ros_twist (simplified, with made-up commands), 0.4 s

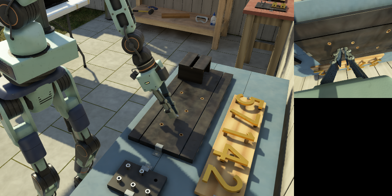R 560 191 44, 47 16 -86, -31 95 1, 12. Base. Camera 940 -419 633, -51 62 -60, 78 63 0

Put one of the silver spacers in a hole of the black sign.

twist: {linear: {x: 0.000, y: 0.004, z: 0.041}, angular: {x: 0.10, y: 0.02, z: -0.13}}
gripper: {position: 0.000}
cmd_vel: {linear: {x: 0.000, y: 0.000}, angular: {z: 0.000}}
